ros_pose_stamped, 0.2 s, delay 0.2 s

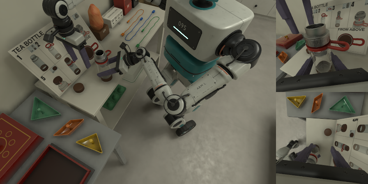R 578 -178 183, -1 0 -100, 47 -88 -1, 78. L 497 -188 70, 77 -46 -44, -51 -86 0, 67. Base. Camera 591 416 718, -26 -48 -84, -87 49 -1
right_pose: {position: {x: 0.5776, y: -0.1782, z: 0.1833}, orientation: {x: -0.970, y: -0.243, z: 0.006, w: 0.001}}
right_gripper: {position: 0.0783}
left_pose: {position: {x: 0.4968, y: -0.1882, z: 0.0703}, orientation: {x: 0.818, y: -0.226, z: 0.510, w: 0.139}}
left_gripper: {position: 0.0671}
base: {forward: 0.0000, left: 0.0000, turn_left: 0.000}

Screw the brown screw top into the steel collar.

right_pose: {position: {x: 0.6169, y: -0.1785, z: 0.1320}, orientation: {x: -0.815, y: -0.580, z: 0.001, w: 0.001}}
left_pose: {position: {x: 0.4967, y: -0.1884, z: 0.0704}, orientation: {x: 0.818, y: -0.226, z: 0.510, w: 0.139}}
left_gripper: {position: 0.0527}
